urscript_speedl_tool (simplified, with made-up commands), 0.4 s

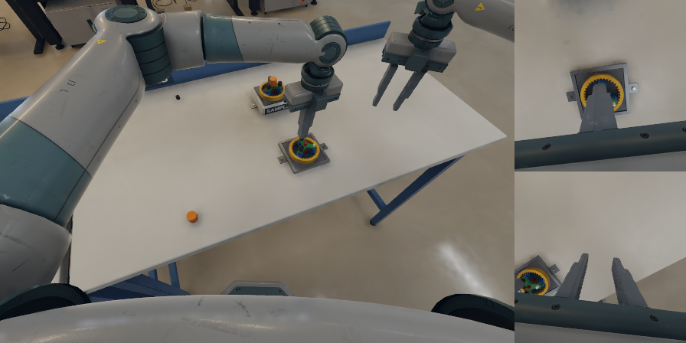R 352 428 496, 0 100 0, 94 0 -33, 43. L 130 500 451, 0 100 0, 94 0 35, 0. Base. Camera 565, 0 84 54, 100 0 0

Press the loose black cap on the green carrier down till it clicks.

right: speedl(in_tool([0.004, 0.000, 0.003, 0.00, 0.00, 0.00]), a=5)
right: rq_move(170)
left: speedl(in_tool([0.036, -0.027, -0.065, 0.00, 0.00, -0.02]), a=5)
left: rq_move(255)
set_base([0.000, 0.000, 0.000])
